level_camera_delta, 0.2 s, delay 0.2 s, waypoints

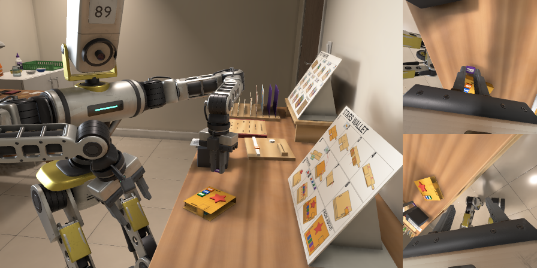R -150 409 668, 27 91 32, -59 42 -69, 70. L 57 439 949, 1 100 1, 86 0 -50, 19. Base. Camera 505, 0 32 95, 100 -1 0

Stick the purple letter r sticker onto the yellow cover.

R499499500500500500500 L450510410499509500491 B500500500
